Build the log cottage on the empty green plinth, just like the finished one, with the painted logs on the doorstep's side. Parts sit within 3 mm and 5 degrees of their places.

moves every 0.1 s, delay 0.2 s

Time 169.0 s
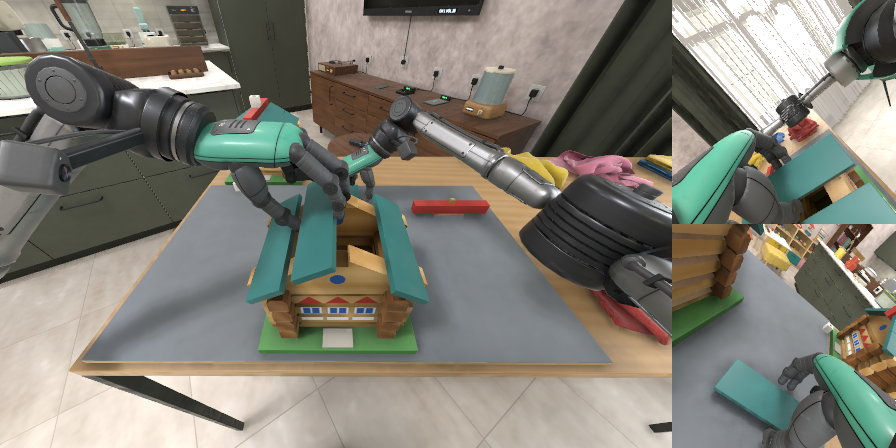C543 R510584363500600500400500500057t515511625i524582625m506583625r490540566l479539559e568541291 L494542299549587500413549500042t514483624i524426625m506425625r490457556l478458551e393560263 E500529

hold
hold
Rt500505500i500495500m500495500 L500501500t501494499i499503499m500503499
R500500499 Lt500501500i500501500m500501500
R500501499i500495500m500495500 Li500499500m500499500
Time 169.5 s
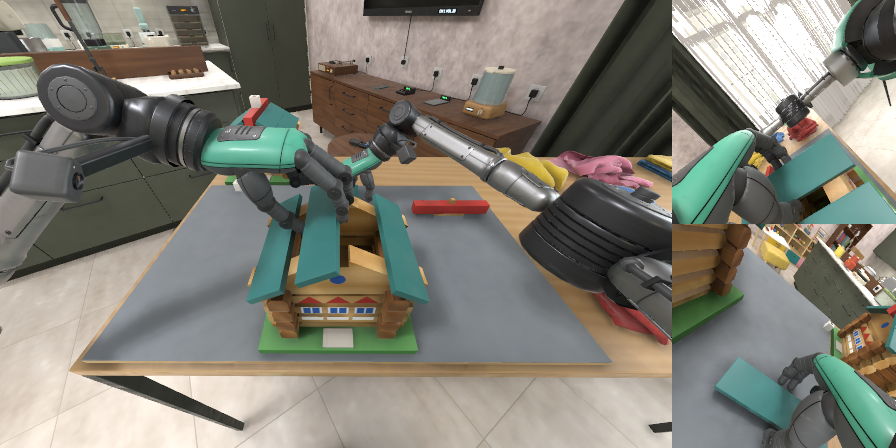C543 R510585363500600500400500500055t515511625i524581625m506582625r490540566l479539559e568541291 L495543299549587500413549500043t514483624i524425625m506425625r490457556l478458551e393561263 E500529

Rt500504500i500495500m500495500 L500500500t500501500i500498500m500498500
Rt500504500m500495500 L500499500500500502500t500501500i500497500m500497500
R500499500t500499500 L500498500500500505500t500503500i500497500m500497500
R500498500t500512498i499496499m500496498r500500499l500500499 L501496500500500509500t500504500i500495500m500496500r500502503l500501503
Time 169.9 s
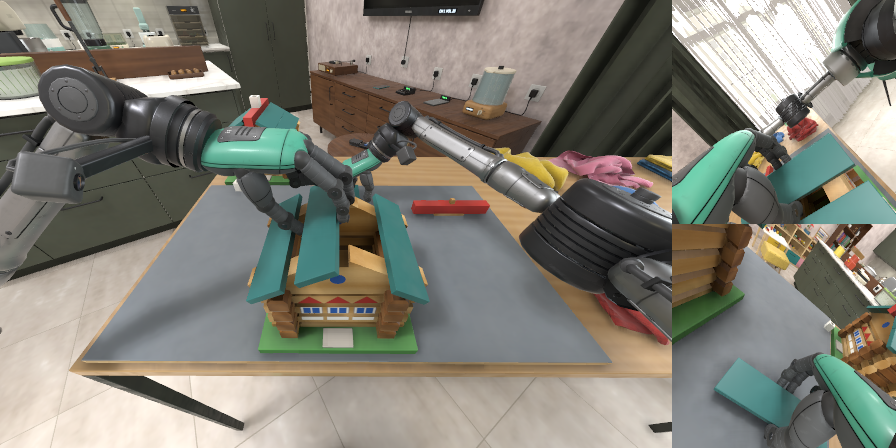C543 R510585362500600500400500500045t515516625i524575625m506576625r490540566l479539559e568541291 L495543299548588500412548500047t514485624i524423625m506423625r490457556l478458551e394560263 E500529

R500498500t501524495i498490498m500491497r500500497l500500498 L501495500500500513500t501503500r500501503
R500497500t502530493i498488498m500489497l501500497 L499494499500500514500t501501500i500498500r500502506l501502506
R500494500t502525494m500489497r500500497 L497496499500500514500l500501503
R500485499i499487498m500488497r500500497l501501497 L493501499500500509500t500499500r500500504l500500503
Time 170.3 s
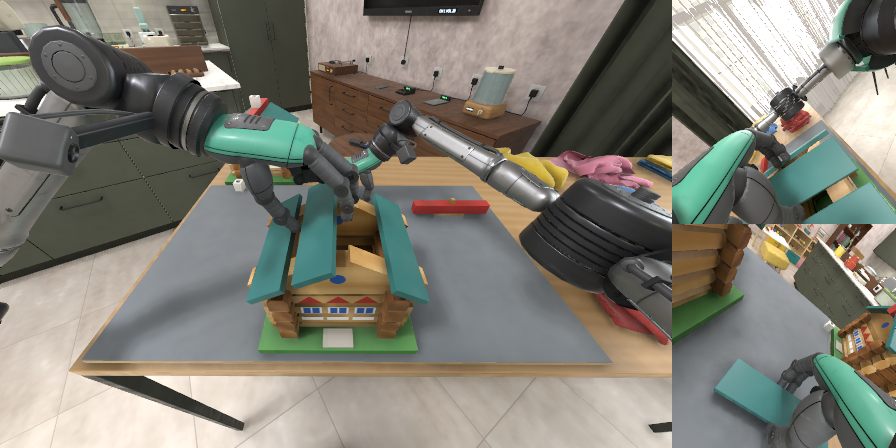C543 R510585363500600500400500500042t515518624i523575625m506575625r490540564l479539558e568541291 L494542299536593500407536500054t514489624i524419625m506419625r490458559l478459554e395556267 E500529

R500474499500500502500t502520496i499488498m500489497 L489504500r500500502l500500502e493495495
R501461498500500504500t501518496i499490498m500490497r500500497l500500498 L489506500r500500502
R501452496500500507500t501516497i499491498m500492498r500500497l500500498e510482499 L491504499r500500502
R502446492500500508500t501514498i500492499l500500498 L495501499r500500502l501500501
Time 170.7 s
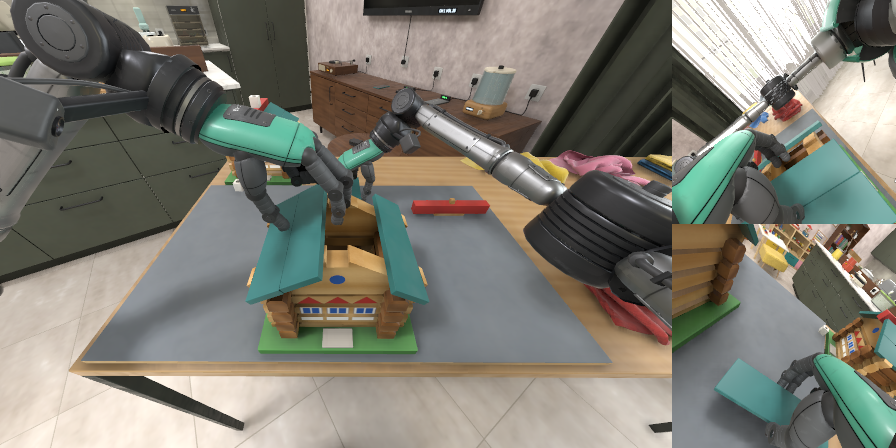C543 R510575362497600500400497500042t515518624i524575625m506575625r490540560l479540555e569538291 L490543299527596500404527500054t515488624i524419625m506419625r490459564l478460558e395551269 E500529

R503445489500500509500t501513498i500493499m499493499r500501498l500501498 L497497500r500501501
R502445483500500509500t501512498m499494499 L497491500r500501501
R502448478500500509500i499494499r499501499l500501499 L494486501l500501501
R502452469500499509500t501512498r499501499l500501499e530493489 L490489507
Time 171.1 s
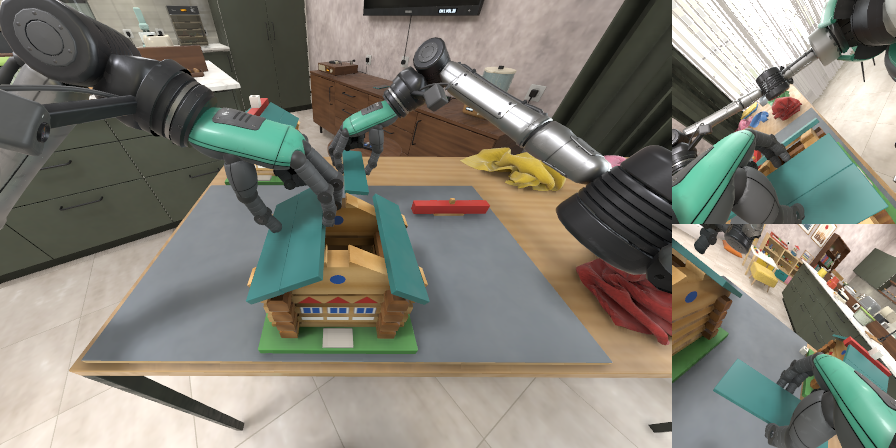C543 R510554358485599500401485500042t515517624i524574625m506575625r491541558l479540552e576532289 L488542299527596500404527500054t515488624i524419625m506419625r490460566l479460559e394551268 E500529

R503459462500499509500 L485497516501500501500
R503469454500500509500r500501499l500501499 L479505527503501502500
R503479448499500509500 L475509534506501503500
R503490444499500509500t501514498r500502499e542514473 L472513540507500503500
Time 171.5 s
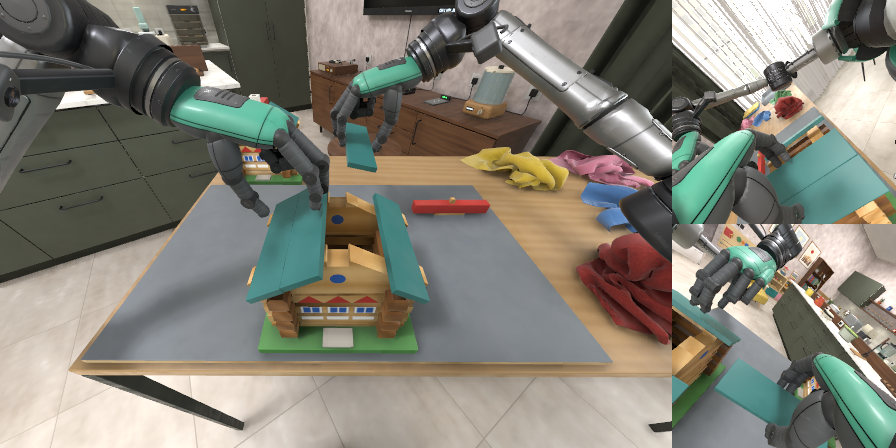C543 R510536344474596501404474500043t515517624i524575625m506575625r490542557l478541551e589531284 L482540305526597501403526501054t515488624i524419625m506419625r490460566l478461560e394550268 E500529

R503497442499499510500i499493499e541515469 L470515542508500504500
R503501442499499510500e538515466 L470517543508500504500
R503503442499499509500e535513464 L470517543508501504500
R500506446499500509500i500493499e531511464 L470518544508500504500
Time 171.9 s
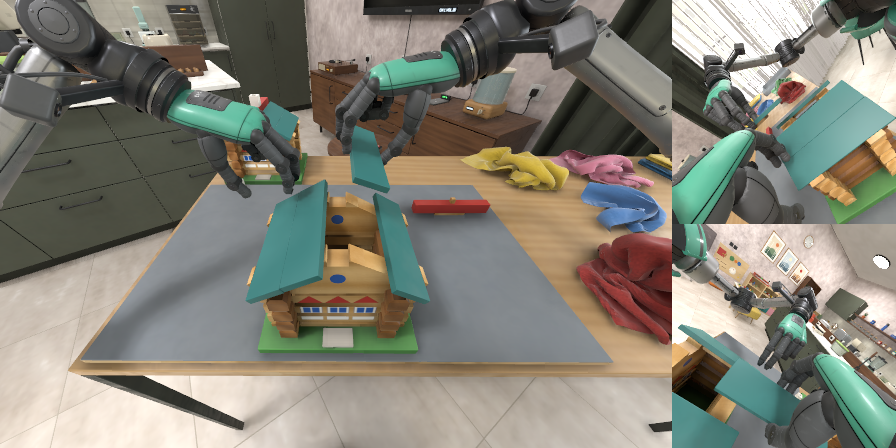C543 R511534321461592501408461500043t515517624i523575625m506575625r490543556l478542551e606536272 L471546322522597511402521504054t515488624i524419625m506419625r490460566l478461560e393551268 E500529

R497511452499500508500e525510467 L470518544508500504500
R494514467499499506500 L471517544508500504500
R493515481500499505500 L471517543508500505500
R495510492 L471518543508500505500
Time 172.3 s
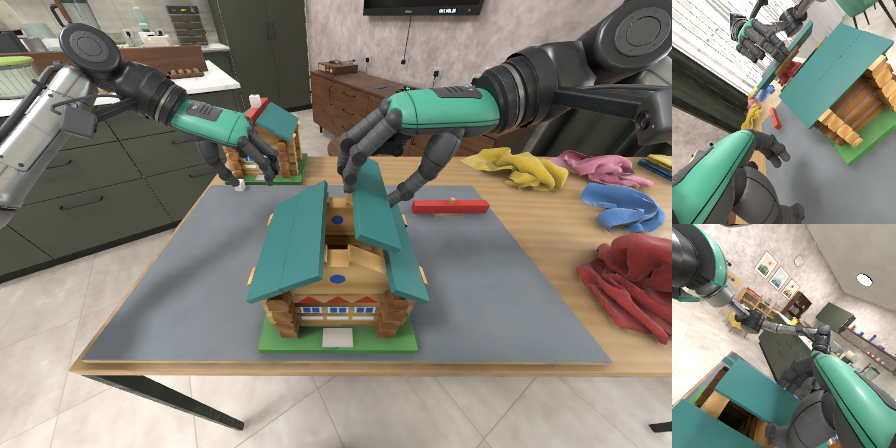C543 R510537302452588501412452500042t515517624i524575625m506575625r490543556l478542551e616540260 L458553341517596521401516506054t515488624i524419625m506419625r490460566l478461560e396551270 E500529

L471518544508500504500
R500500500 L471517544508500504500
L471517544508500504500
L471517543508500504500
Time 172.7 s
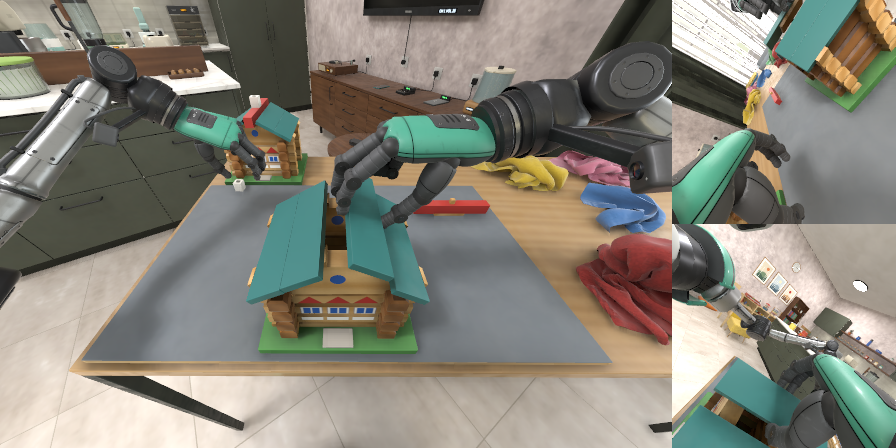C543 R509540300450587501413450499042t515517624i524575625m506575625r490543556l478542551e617542258 L446561359512595530401510508054t515488624i524419625m506419625r490460566l478461560e401549275 E500529

L472518543508500504500
L474521539508500504500
L478523534508500504500
L485522523506500503500
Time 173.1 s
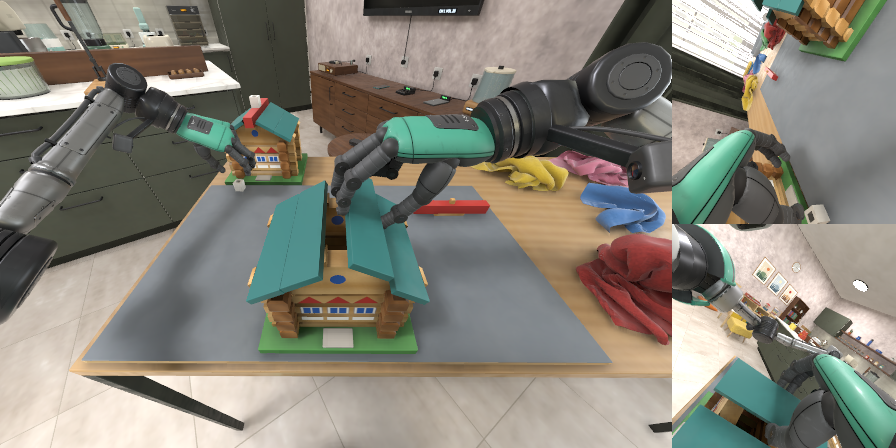C543 R509540300450587500413450499042t515517624i524575625m506575625r490543556l478542551e617542258 L435568376508592539401504509054t515488624i524419625m506419625r490460566l478461560e411543282 E500529

L492518513505500503500
L497511505
hold
Rt501513498
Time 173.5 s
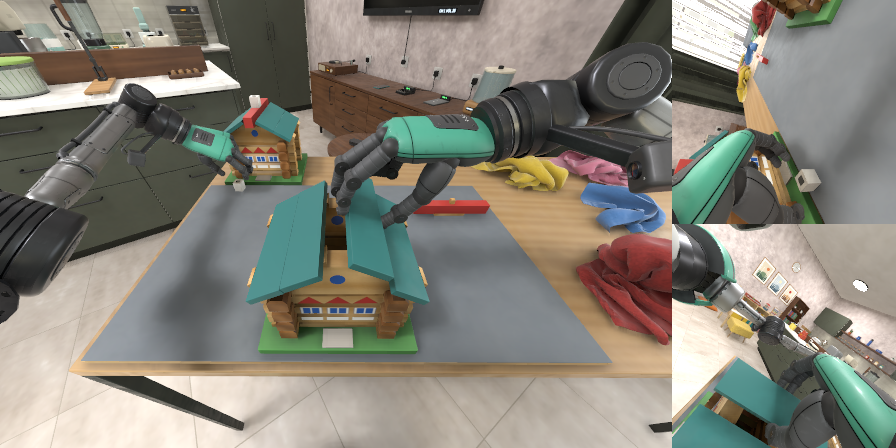C543 R509540300450587500413450499042t515517624i524575625m506575625r490543556l478542551e617542258 L430576382505589545400500510054t515488624i524419625m506419625r490460566l478461560e416540286 E500529

hold
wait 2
R497502499499501500500
R495504499498501500500
R494506499498501500500
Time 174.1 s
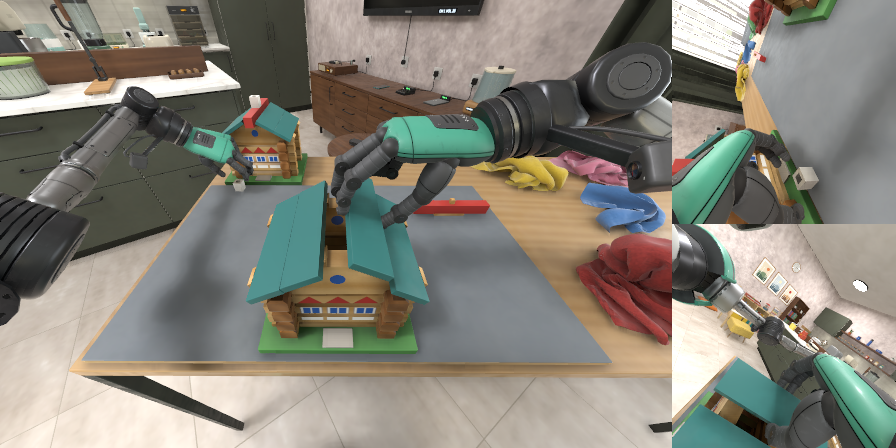C543 R509540300450587500413450499043t515517624i524575625m506575625r490543556l478542551e617542258 L430576383504589545400500510054t515488624i524419625m506419625r490460566l478461560e416540285 E500529

R495505500
R496505500
R497504500
hold
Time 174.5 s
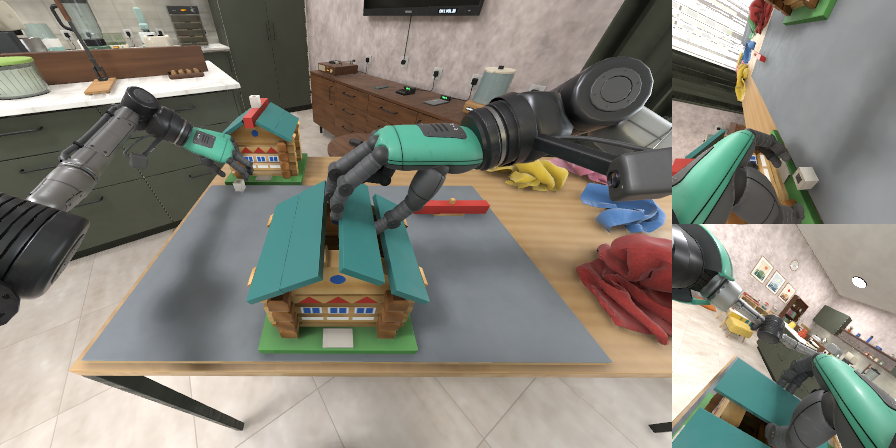C543 R507542300450587499413450502043t515517624i524575625m506575625r490543556l478542551e616542259 L430576383504589545400500510054t515488624i524419625m506419625r490460566l478461560e416540285 E500529

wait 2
Rt501507499i500497499m500497499
R500501499t500499500i500499500m500499500
Ri500501500m500501500
R500500500500500499500t500499500i500502500m500502500
R500499500500500498500t500498500i500503500m500503500
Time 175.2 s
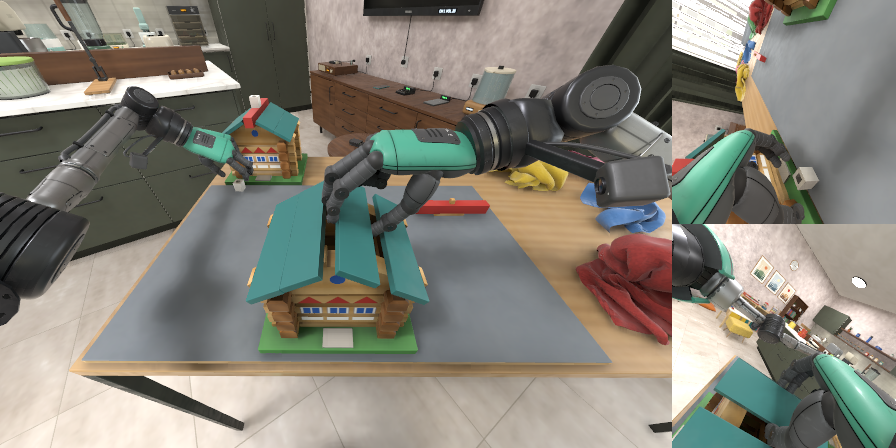C543 R506543300450586499414450501044t515516624i524575625m506575625r490543556l478542551e616543259 L430576383504589545400500510054t515488624i524419625m506419625r490460566l478461560e416540286 E500529

R500498500500500495500t500497500i500503500m500503500
R499496500500500491500t500496500i500504500m500504500r500498504l500499503
R499495500500500487500t500498500r500499503
R501495500500500485500r500498507l501498506
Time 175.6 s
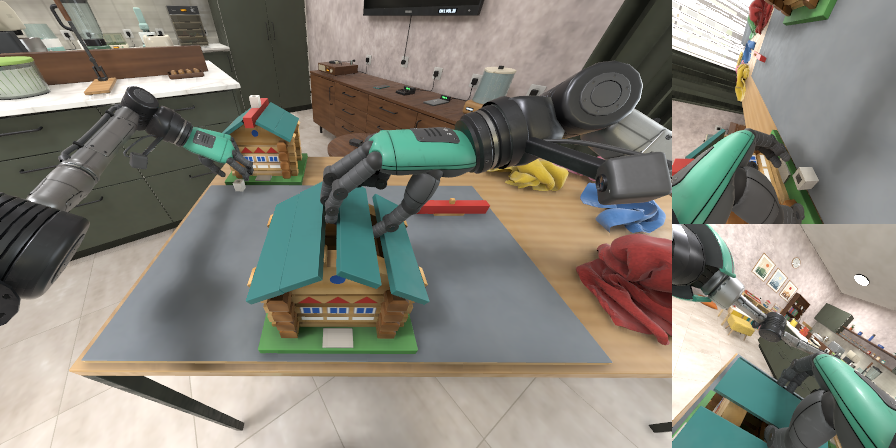C543 R506543300453588499412453501049t515514624i524578625m506578625r490543556l478542551e615542260 L430576383504589545400500510054t515488624i524419625m506419625r490460566l478461560e416540285 E500529

R504497500500500486500r500499504l500499503
R508501500500500492500t500501500r500500504l500500503
R511505499500500497500r500500502l500500502
R512506499r500500502
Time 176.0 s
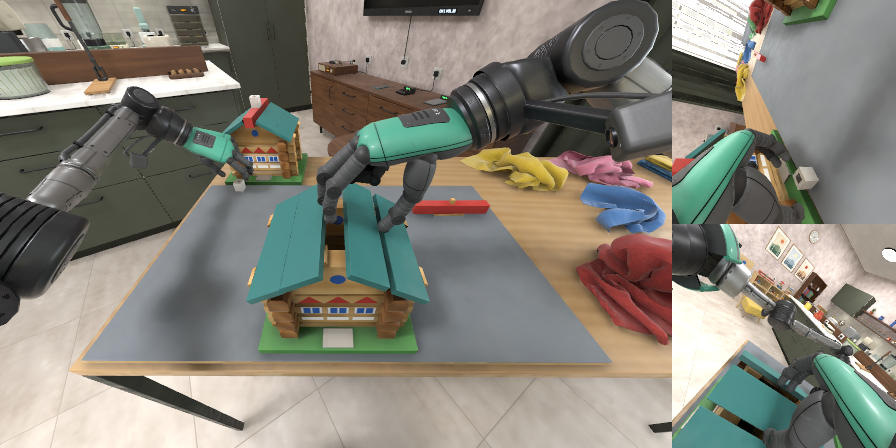C543 R508542300471596499404471501054t515512624i524581625m506581625r490541562l478540556e612537266 L430576383504589545400500510054t515488624i524419625m506419625r490460566l478461560e417540285 E500529

R510505499r500500502e507498491
R505501499r500500502l501500501
R503497500r500499501
R504491500i499500500m501499500r500499501
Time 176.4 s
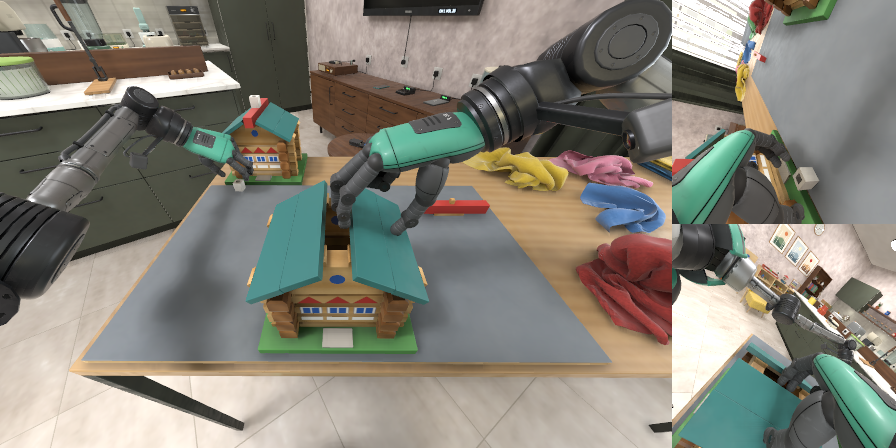C543 R511544300472596499404472502054t515512624i524581625m506581625r490541564l478540558e614537263 L430576383504589545400500510054t515488624i524419625m506419625r490460566l478461560e416540286 E500529

R507487501l500499501
R513488505500502499500
R520494510499505499500
R527501516498511498500
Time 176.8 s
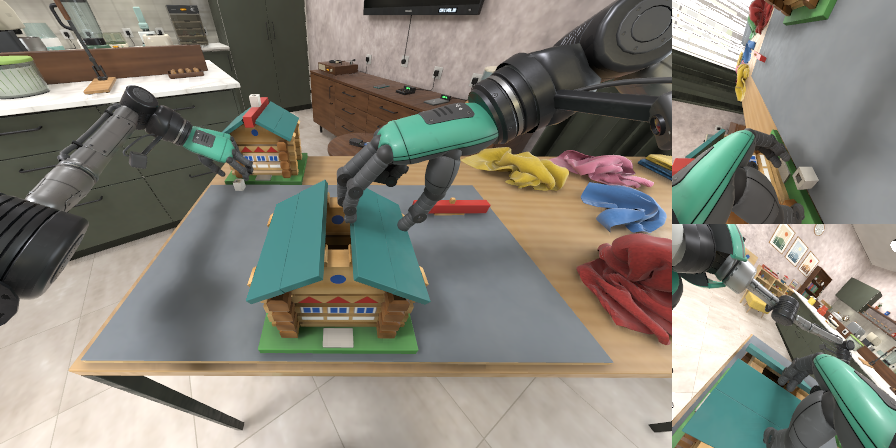C543 R514540300472596499404472502054t515512624i523582625m507581625r490540566l479539559e615535262 L430576382504589545400500510054t515488624i524419625m506419625r490460566l478461560e416540285 E500529

R531506519498517498500
R533508520498520497500
R533509520498520497500
R532510521497520496500
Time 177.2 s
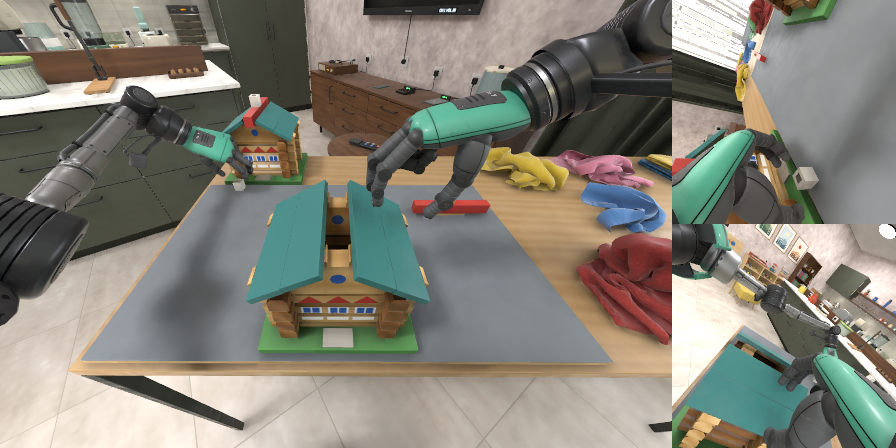C543 R525541307475597501405475519054t515512624i523582625m507581625r490540566l478539560e620535254 L430576382504589545400500510054t515488624i524419625m506419625r490460566l478461560e416540285 E500529

R531511522497520497500
R531511522497520497500
R531511522498521497500
R530511523498521496500
